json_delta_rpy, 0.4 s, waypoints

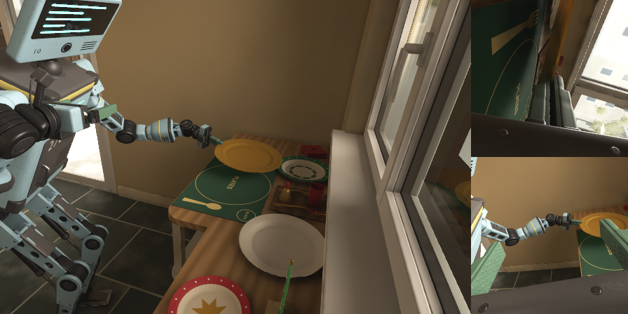R 357 -309 464, 24 97 -7, 97 -24 2, 110. L 675 352 89, 85 -50 -19, 16 -9 98, 3. Base. Camera 657 -971 670, 7 89 -44, 100 -5 5

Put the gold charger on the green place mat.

{"right": {"position": {"x": -0.3, "y": -0.2, "z": 0.1}}, "left": {"position": {"x": -40.3, "y": -102.9, "z": -3.1}, "rotation": {"roll": -0.1, "pitch": 0.0, "yaw": -19.8}, "grip": 0.01}}
